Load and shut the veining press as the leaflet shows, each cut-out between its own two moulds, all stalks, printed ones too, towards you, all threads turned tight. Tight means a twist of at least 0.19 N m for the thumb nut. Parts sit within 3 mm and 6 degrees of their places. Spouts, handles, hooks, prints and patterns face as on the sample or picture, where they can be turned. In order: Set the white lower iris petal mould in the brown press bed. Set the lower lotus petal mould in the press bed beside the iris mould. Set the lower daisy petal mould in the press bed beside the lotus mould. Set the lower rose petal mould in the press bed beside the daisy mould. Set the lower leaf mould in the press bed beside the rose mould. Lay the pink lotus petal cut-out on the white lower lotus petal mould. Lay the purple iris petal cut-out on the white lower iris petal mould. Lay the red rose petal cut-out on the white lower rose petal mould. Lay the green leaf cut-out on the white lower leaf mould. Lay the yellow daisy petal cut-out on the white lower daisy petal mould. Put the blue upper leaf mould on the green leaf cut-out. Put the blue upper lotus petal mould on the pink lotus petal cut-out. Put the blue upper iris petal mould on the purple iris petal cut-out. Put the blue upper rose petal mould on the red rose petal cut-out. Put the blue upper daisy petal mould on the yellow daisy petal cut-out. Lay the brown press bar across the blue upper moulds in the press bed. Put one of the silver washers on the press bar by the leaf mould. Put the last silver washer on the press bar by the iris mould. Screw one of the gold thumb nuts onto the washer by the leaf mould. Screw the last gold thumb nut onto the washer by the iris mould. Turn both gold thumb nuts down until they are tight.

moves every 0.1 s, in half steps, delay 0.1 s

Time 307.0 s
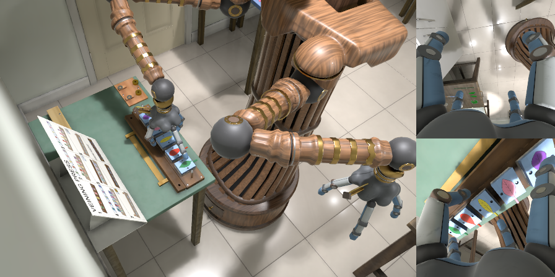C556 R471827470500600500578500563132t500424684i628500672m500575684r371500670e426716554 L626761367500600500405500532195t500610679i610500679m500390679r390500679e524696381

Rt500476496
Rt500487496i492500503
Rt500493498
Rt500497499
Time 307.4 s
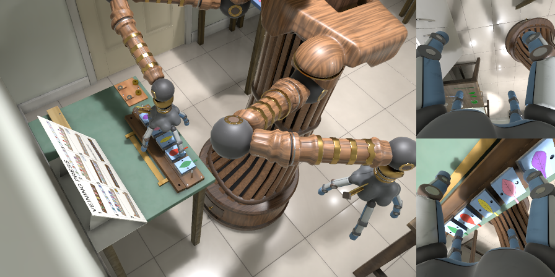C556 R471827469500600500578500563195t500390679i611500679m500609679r390500679e426716554 L626761367500600500405500532195t500610679i610500679m500390679r390500679e524696381

Rt500501500
Rt500505501i495500501m500493502r505500501
Rt500529508i481500505m500481505r519500505
Rt500529508i481500505m500481505r519500505
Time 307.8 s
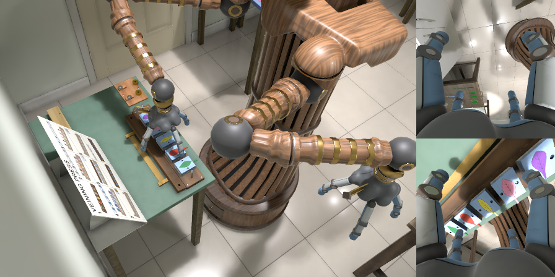C556 R471827469500600500578500563193t500393680i607500680m500606680r393500680e426716554 L626761367500600500405500532195t500610679i610500679m500390679r390500679e524696381

Rt500529506i481500504m500481504r519500504
Rt500519502i481500503m500481503r519500503
Rt500513500i481500502m500481502r519500502
Rt500509499i481500501m500481501r519500501
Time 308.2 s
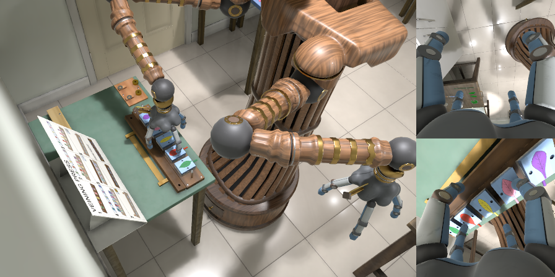C556 R471827470500600500578500563132t500429688i581500685m500581685r419500685e426716554 L626761367500600500405500532195t500610679i610500679m500390679r390500679e524696381

Rt500508498i481500500m500481500r519500500
Rt500510497i484500499m500485499r516500499
Rt500511496i488500498m500489498r512500498
Rt500512495i491500498m500493498r508500498
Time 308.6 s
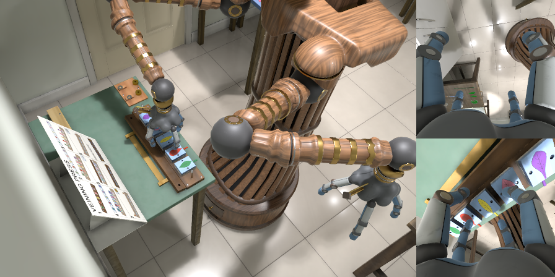C556 R471827469500600500578500563098t500442685i559500685m500559685r441500685e426716554 L626761367500600500405500532195t500610679i610500679m500390679r390500679e524696381

Rt500512495i493500498m500494498r507500498
Ri494500497m500494497r506500497
R500490502500498500500i491500495m500490495r509500495e501492498
R498478499500494500500e502486500
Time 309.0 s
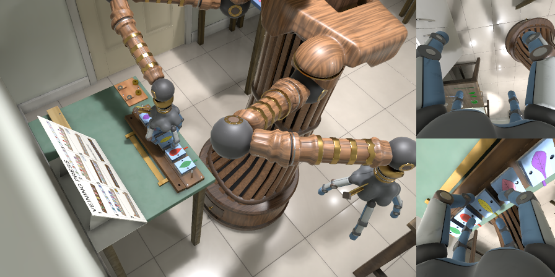C556 R471827470500600500578500563076t500455679i550500682m500550682r450500682e426715553 L625761367500600500405500532195t500610679i610500679m500390679r390500679e524696381

R483472490500480500500i496500498r504500498e502484501
R464472476500460500500e502488500
R448482463500442500500e502500489
R438500455500432500500e500514482
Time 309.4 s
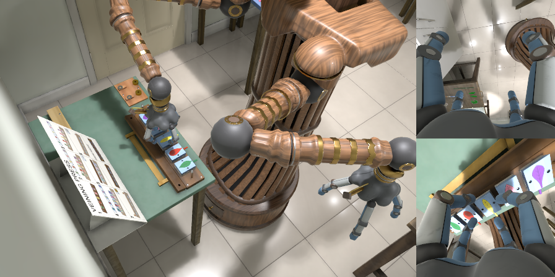C556 R465822465500600500562500578070t500455679i544500679m500544679r455500679e427712553 L626761367500600500405500532195t500610679i610500679m500390679r390500679e524696381

R441518458500434500500e497530480
R454536468498446500500e497536480
R470544478498462500500
R486538491498482500500
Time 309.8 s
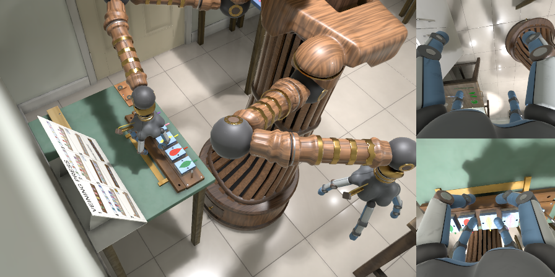C556 R454827457500600501522499597069t500455679i544500679m500544679r456500679e426718549 L625761367500600500405500532195t500610679i610500679m500390679r390500679e524695381

R496526501499494502500
hold
R500502502
R500500502
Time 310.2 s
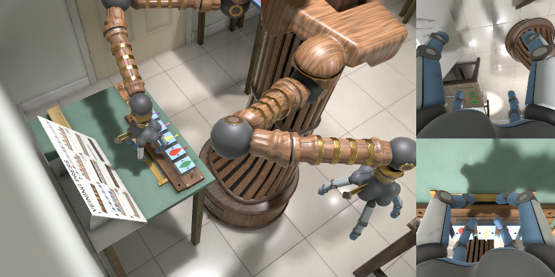C556 R453832456500600500517500599069t500455679i544500679m500544679r456500679e426721548 L626761367500600500405500532195t500610679i610500679m500390679r390500679e524695381

hold
hold
R501514504
R501528504
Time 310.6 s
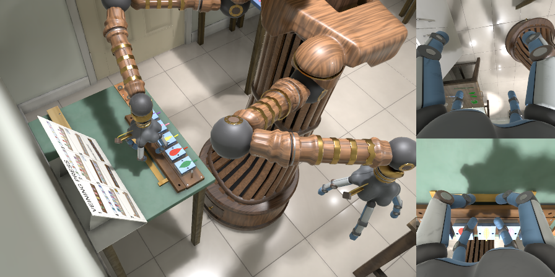C556 R452833456500600500517500599069t500455679i544500679m500544679r456500679e426722548 L626761367500600500405500532195t500610679i610500679m500390679r390500679e524695381

R500528502500500498500
R500518502e501510494
R500508500e501506494
R498504500e500506498
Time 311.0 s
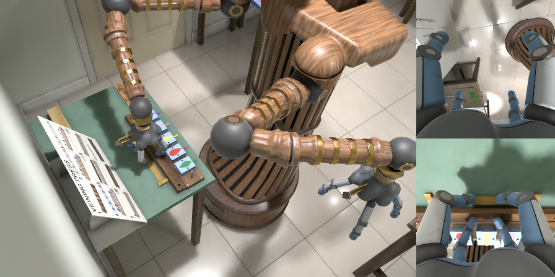C556 R453837456501600500517499599069t500455679i544500679m500544678r456500679e426724547 L626761367500600500405500532195t500610679i610500679m500390679r390500679e524695381

R493504497e500506498
R491502496
R490502494
R488500494r502499500
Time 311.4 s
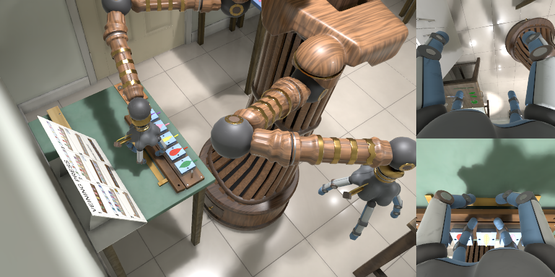C556 R451837455501600501517499599071t500455679i544500679m499546679r454501679e426725547 L626761368500600500405500532195t500610679i610500679m500390679r390500679e524695381

R486500493r502498500
R486502491m502497500r503498500
R483502490m503496500r504497500
R484506491m504496500r504496500
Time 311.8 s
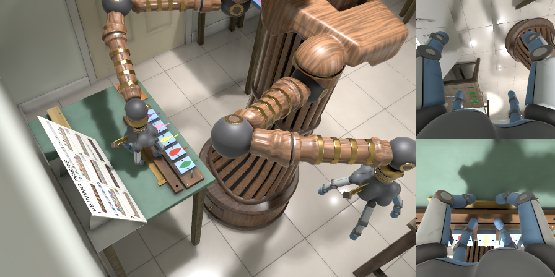C556 R448836453501600501517499599070t500455679i544500679m500545679r456500679e426725546 L626761368500600500405500532195t500610679i610500679m500390679r390500679e524695381

R486506493
R488506494
R491506496m500499501
R494506499
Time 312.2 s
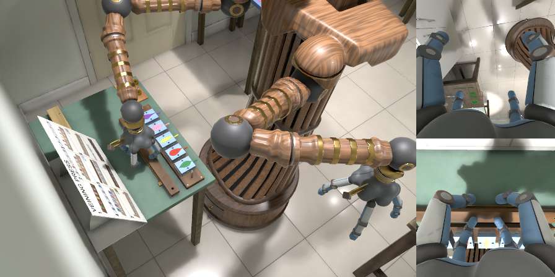C556 R446836451501600501517499599068t500455679i544500679m501543679r457499679e426726545 L626761367500600500405500532195t500610679i610500679m500390679r390500679e524695381

R496504501r499500500
R497502503m499500501
R499494504r500501500
R503486505m500501500r500501500e500486502
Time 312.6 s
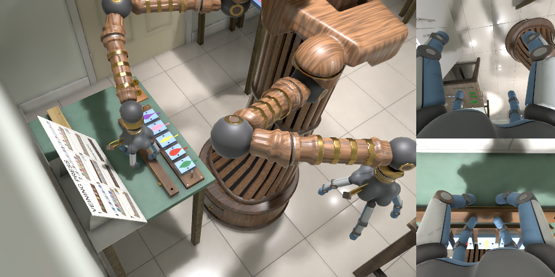C556 R445836451501600501517499599068t500455679i544500679m500543679r457499679e426726545 L625761367500600500405500532195t500610679i610500679m500390679r390500679e524695381

R510480508m500501500
R515478513r499501500
R520482516m500501500
R522488515
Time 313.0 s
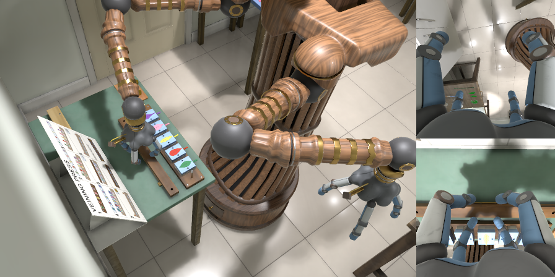C556 R448832453500600500517500599069t500455679i544500679m500543679r456500679e426722547 L626761367500600500405500532195t500610679i610500679m500390679r390500679e524695380

R520494516
R515496513
R510498508
hold
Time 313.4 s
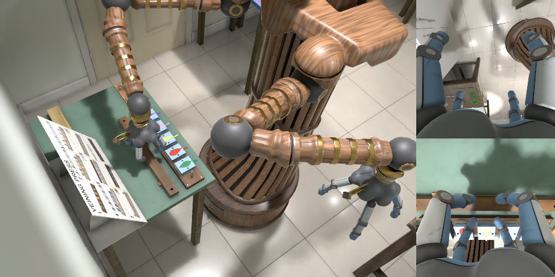C556 R452831455500600500517500599069t500455679i544500679m500544679r456500679e426721548 L625761367500600500405500532195t500610679i610500679m500390679r390500679e524695381

hold
hold
R500512502
R500526502e500514492
R502532501
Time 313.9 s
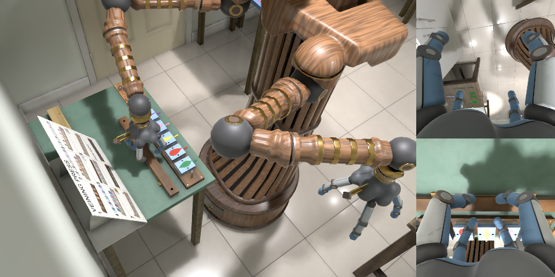C556 R452834455501600500517500599069t500455679i544500679m500544679r456500679e426723547 L626761367500600500405500532195t500610679i610500679m500390679r390500679e524695381

R502532501
R502526501
R500516502
R500508502
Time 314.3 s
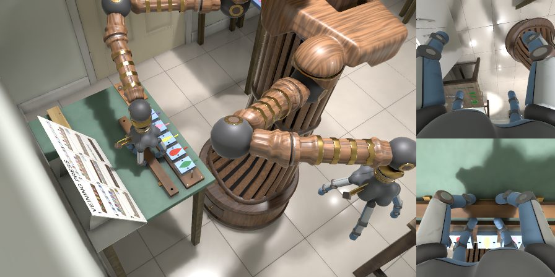C556 R452840455501600500517500599069t500455679i544500679m500544679r456500679e426726546 L625761367500600500405500532195t500610679i610500679m500390679r390500679e524695381

hold
R501498504
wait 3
Rt500506500i495500500m500494500r505500500
hold
